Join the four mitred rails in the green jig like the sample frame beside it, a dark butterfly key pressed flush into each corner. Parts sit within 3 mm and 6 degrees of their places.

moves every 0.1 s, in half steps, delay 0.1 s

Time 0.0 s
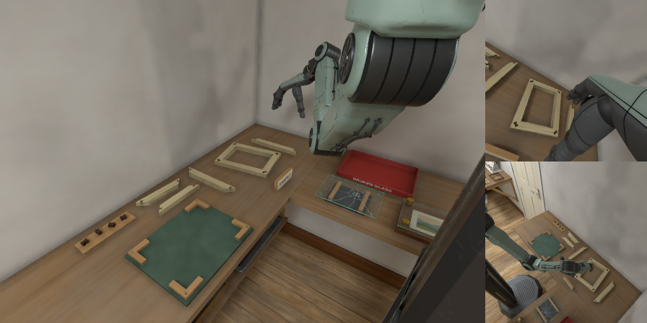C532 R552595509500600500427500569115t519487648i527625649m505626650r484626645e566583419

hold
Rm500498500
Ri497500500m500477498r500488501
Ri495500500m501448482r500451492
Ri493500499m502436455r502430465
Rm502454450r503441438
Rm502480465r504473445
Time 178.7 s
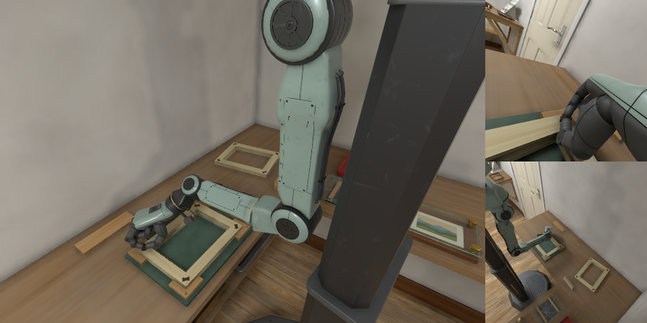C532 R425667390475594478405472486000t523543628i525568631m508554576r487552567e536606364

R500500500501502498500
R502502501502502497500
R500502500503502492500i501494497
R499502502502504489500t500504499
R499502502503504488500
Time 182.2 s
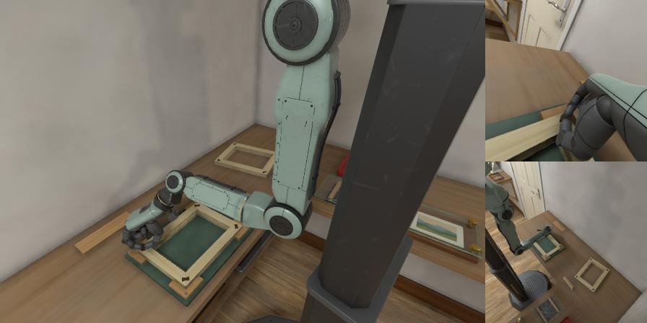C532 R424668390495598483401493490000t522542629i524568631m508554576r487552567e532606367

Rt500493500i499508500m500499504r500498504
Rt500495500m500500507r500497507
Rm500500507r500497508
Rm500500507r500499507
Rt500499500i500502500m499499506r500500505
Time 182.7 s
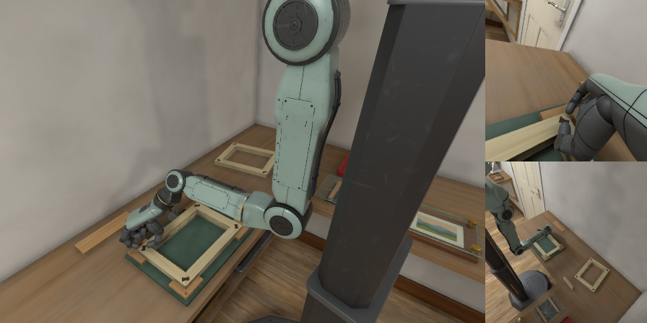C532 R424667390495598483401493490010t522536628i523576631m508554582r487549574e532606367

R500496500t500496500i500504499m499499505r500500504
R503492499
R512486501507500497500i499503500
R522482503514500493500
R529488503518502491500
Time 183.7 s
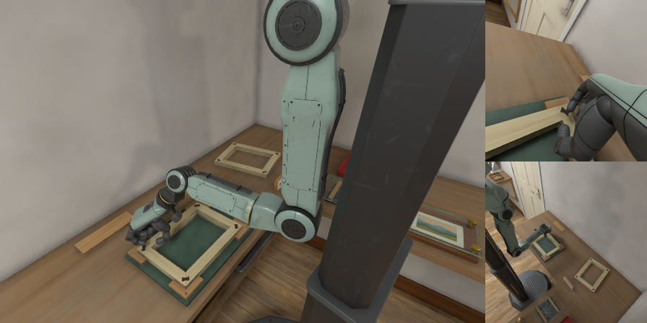C532 R431664392502600497400502490016t522532628i523581630m507552589r487548579e537606365

hold
hold
hold
hold
R499512497
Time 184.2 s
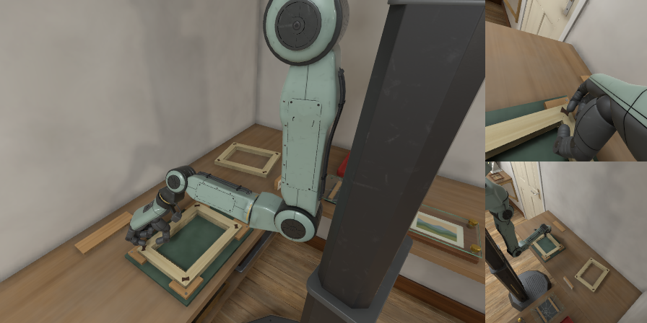C532 R431664392502600497401502490016t522532628i523581631m507552590r487548579e537606365

R499522497
R499522497
R500518500
R500520500
R502528501
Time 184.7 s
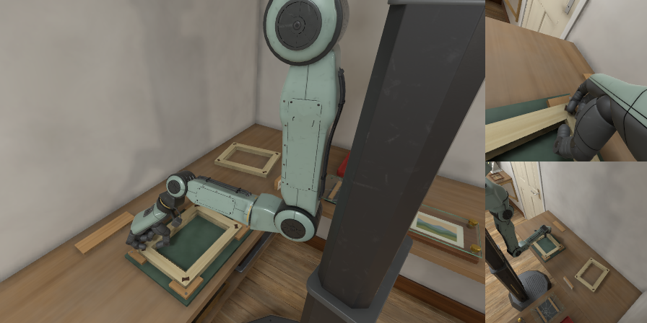C532 R431668391502600497401501490015t522532628i523580629m507552590r487548579e537606365

R504534501
R507540500i499503504
R508540498i499504506
Ri498505508
Ri498506509
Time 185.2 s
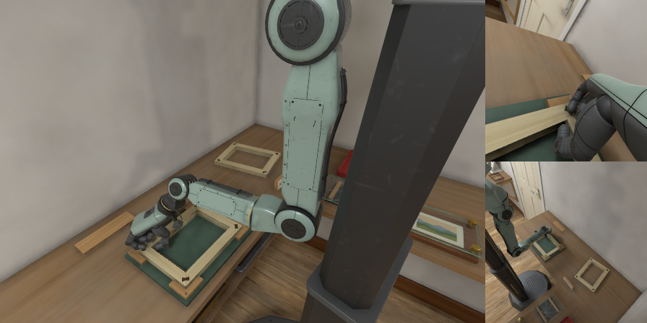C532 R429670391498600496401498490014t522532628i524577624m507552590r487548579e537606365

Ri498508510
R511532498i497509511
R511516498i497511512
R510498499i497511511
R507484500i497510508
R503476502i497509505
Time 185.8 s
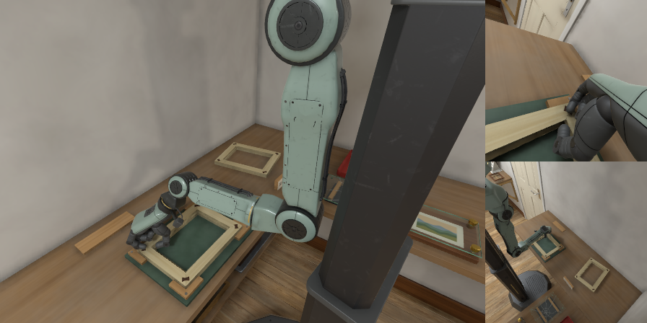C532 R431668391500600496400499490015t522532628i523580632m507552590r487548579e537606365

R499480502
Ri501496496
Ri502493494
hold
R500500500t500499500i501498497
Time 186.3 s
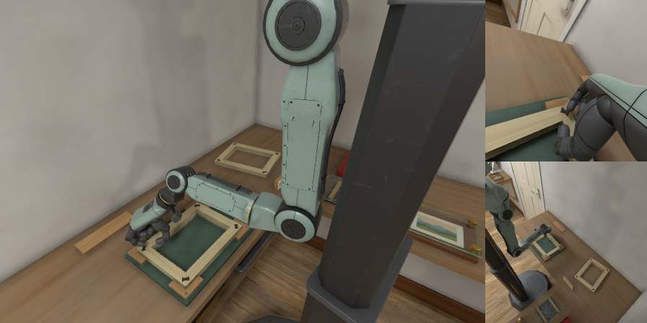C532 R431664391502600497401502490017t522532628i522584633m507552590r487548579e537606365

R500484500t500495500i500504499
R502462501t499492500i499507499
R507452512500498500500t498490505i498510505
R515456524500494500500i498507505
R520460535498494499500
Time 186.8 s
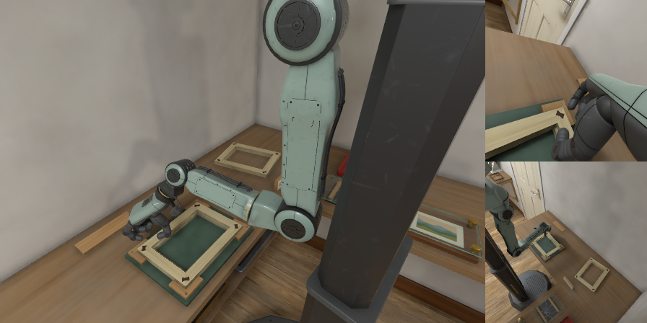C532 R432657392502600497401502489027t522524630i522589631m507552590r487548579e537606365

R521460538498494499500
R523456544500492500500t499499501
R531454554501488498500t500499500
R536454562501488498500
R536454565499488497500
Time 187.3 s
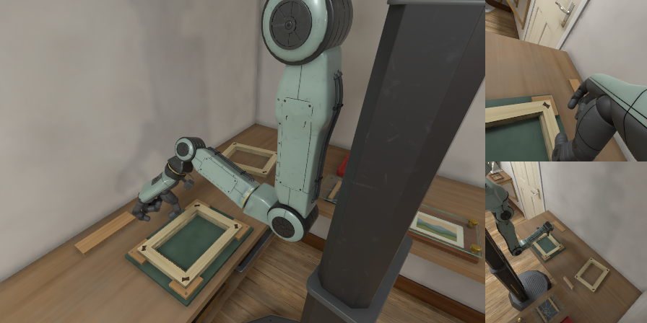C532 R439645404502600497402501481034t520520634i521593635m507552590r487548580e533606365

R540454570499486497500
R543456576501486498500
R545456580500486500500
R547456581499484497500
R533468558499488497500
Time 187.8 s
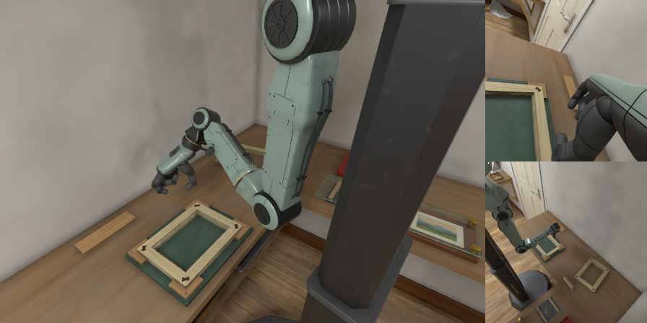C532 R450633424501600497405501469034t521519633i521593635m507552590r487548580e524606375

R513488523
hold
hold
hold
R499500502
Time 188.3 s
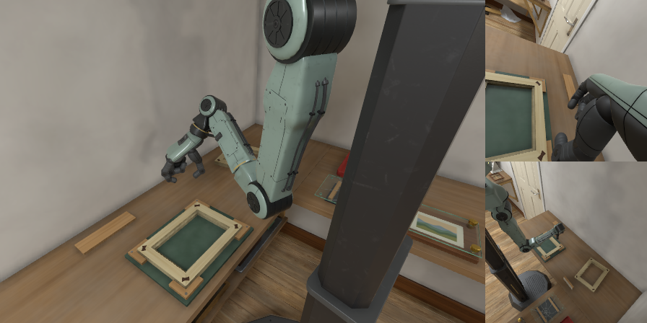C532 R455628431503600497407501464034t521519633i521593635m507552590r487548580e521605381

hold
R498500503
hold
hold
R500500500
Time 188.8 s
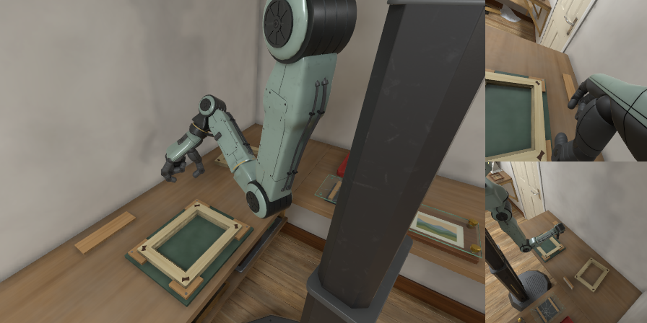C532 R454628432503600497407502464034t521519633i521593635m507552590r487548580e520605382

hold
hold
hold
hold
hold
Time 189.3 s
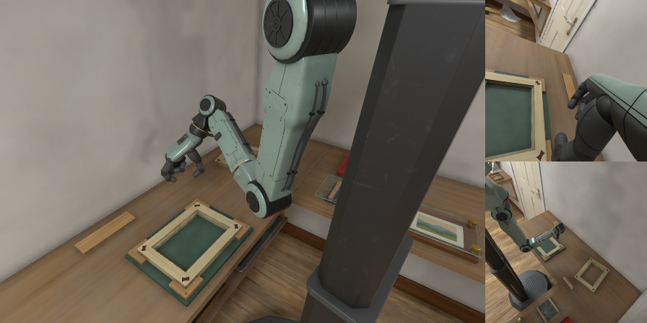C532 R454628432503600497407502464034t521519633i521593635m507552590r487548580e520605382

hold
hold
hold
hold
hold
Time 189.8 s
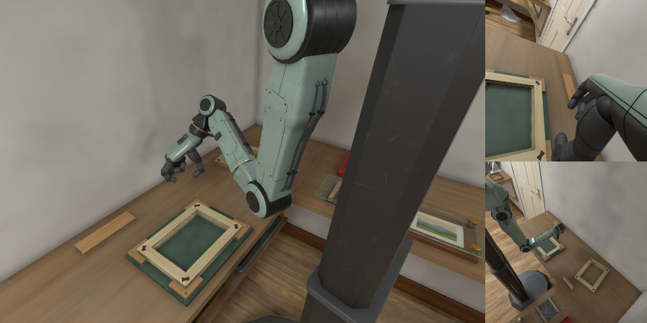C532 R454628432503600497407502464034t521519633i521593635m507552590r487548580e520605382

done
